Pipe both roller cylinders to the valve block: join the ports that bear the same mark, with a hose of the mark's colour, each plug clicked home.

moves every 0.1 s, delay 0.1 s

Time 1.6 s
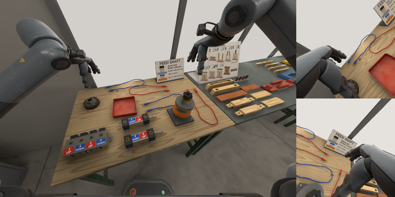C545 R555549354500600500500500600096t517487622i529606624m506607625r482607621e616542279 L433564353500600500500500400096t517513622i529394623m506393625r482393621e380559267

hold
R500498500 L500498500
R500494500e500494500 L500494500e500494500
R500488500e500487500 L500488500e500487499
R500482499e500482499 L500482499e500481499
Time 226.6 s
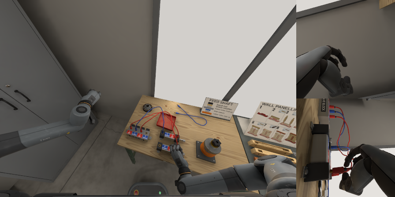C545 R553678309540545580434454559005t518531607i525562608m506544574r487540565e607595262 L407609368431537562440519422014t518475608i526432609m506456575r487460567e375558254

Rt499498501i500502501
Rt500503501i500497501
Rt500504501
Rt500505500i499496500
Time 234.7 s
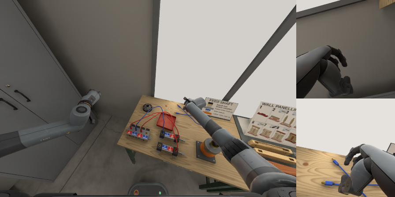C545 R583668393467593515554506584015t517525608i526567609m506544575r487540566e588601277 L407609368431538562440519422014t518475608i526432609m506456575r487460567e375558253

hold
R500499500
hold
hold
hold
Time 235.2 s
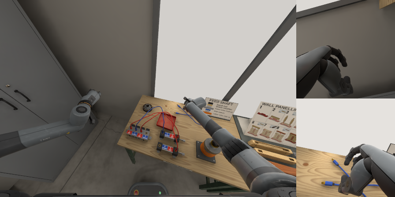C545 R584667393467593515553506584015t517525608i526567609m506544575r487540566e589601277 L407609368431537562440519422014t518475608i526432609m506456575r487460567e375558253

R500502500 L500502500
R500508500e500510499 L500509500e500509500
R499517500e500519499 L500517500e500518500
R500524500e499523500 L500523500e500523500
R500526500e497522501 L500526500e501525500
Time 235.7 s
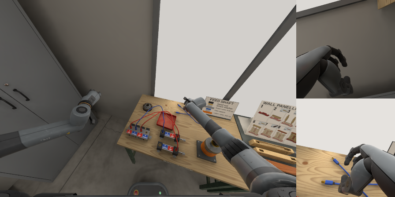C545 R583667393467593515553506584015t517525608i526567609m506544575r487540566e588601277 L407609368431538562440519422014t518475608i526432609m506456575r487460567e375558254

R500524500e498521501 L500525500e501523500
R500521500e500520500 L500521500e500521501
R501520500e501520500 L500519500e500520500
R501517500e502521499 L500517500e500519500
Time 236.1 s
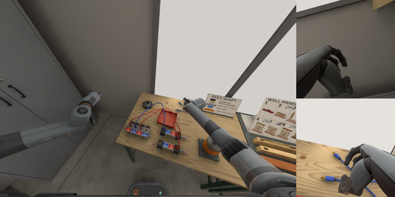C545 R583669393467593515553506584015t517525608i526567609m506544575r487540566e588601277 L407611368431538562440519422014t518475608i526432609m506456575r487460567e376559254

R500511500e503518498 L500511500e499513499
hold
hold
hold
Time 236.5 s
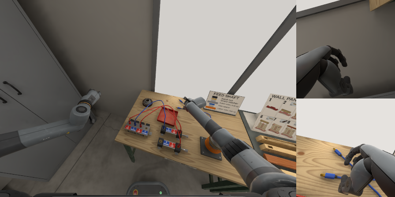C546 R583667393467593515553506584015t517525608i526567609m506544575r487540566e589601276 L407608368431537562440519422014t518475608i526432609m506456575r487460567e375558253

hold
hold
R496504501500501500500 L500501500
R491507502500502500500
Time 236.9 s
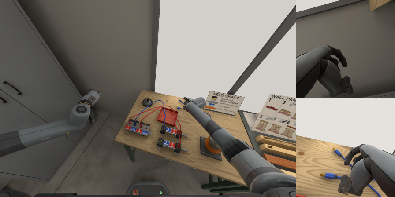C545 R583667393467593515553506584015t517525608i526567609m506544575r487540566e588601277 L407609368431537562440519422014t518475608i526432609m506456575r487460567e375558254

R486510503500502500500
R483513504500502499500
R486518503
R490520502
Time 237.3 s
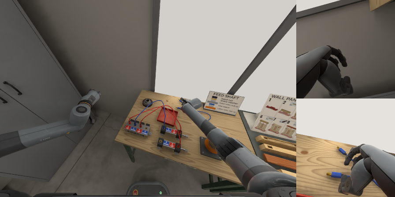C545 R578671395468593515556506583015t517525608i526567609m506544575r487540566e583602279 L407609368431537562440519422014t518475608i526432609m506456575r487460567e375558254

R495517501
R497513500
hold
hold
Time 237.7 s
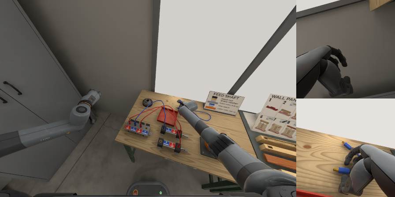C545 R575679395468593516556506582015t517525608i526567609m506544575r487540566e577602282 L407609368431538562440519422014t518475608i526432609m506456575r487460567e375558253

hold
R500501500
hold
hold
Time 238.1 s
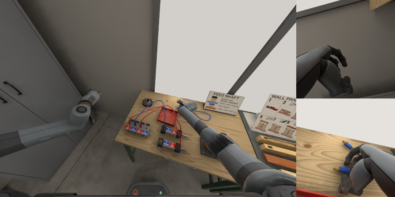C545 R575679395468593516556505583015t517525607i526567609m506544575r487540566e577602282 L407609368431537562440519422014t518475608i526432609m506456575r487460567e375558254

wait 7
Rt499500501
Rt500505500i500495500
hold
R501502500i500495500
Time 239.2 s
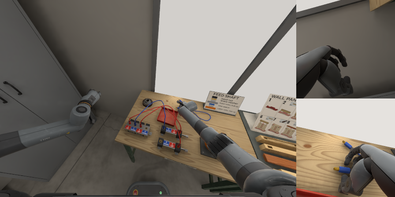C545 R575679395468593516556505583014t517525607i526567609m506544575r487540566e577602283 L407609368431537562440519422014t518475608i526432609m506456575r487460567e375558254

Ri500495500
R500501500i500495500
Rt500502500i500495500
Rt500502501i500495500
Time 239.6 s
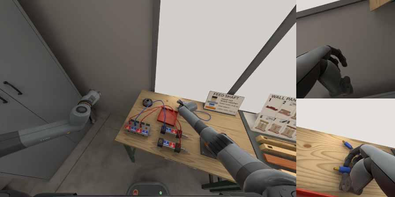C545 R575679395468593516556505583006t518530607i525560609m506544575r487540566e577602283 L407609368431537562440519422014t518475608i526432609m506456575r487460567e375558254

Rt500499501i500499500
Rt500505498i499494496m500500498r500500499
R500501500t501512495i499488493m500500497r500500497
Rt502517493i499484490
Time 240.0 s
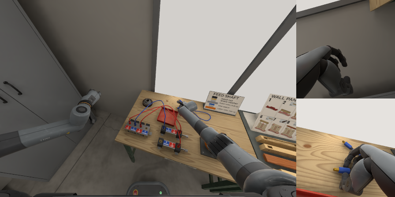C545 R575679395468593516556505582004t518530607i525557609m506544575r487540566e577602283 L407609368431537562440519422014t518475608i526432609m506456575r487460567e375558254

Rt502514494i499487492m500500497r500500497
Rt502512496i499489494m500500497r500500497
Rt502511496i499490495m500500497
Rt502507498i500493497m500500497r500500497
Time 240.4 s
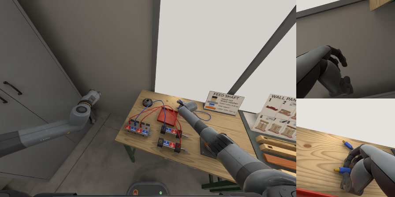C545 R575679395468593516556505582002t517532606i525556608m506544571r487540563e577602282 L407609368431538562440519422014t518475608i526432609m506456575r487460567e375558254

Rt502509497i499491495m500500497r500500497
Rt502511496i499489494m500500497
R500499500t502514494i499487492m500500497r500501497 L500498500
R500494500t503515493i499485491m500500497e500494500 L500493500e500493500
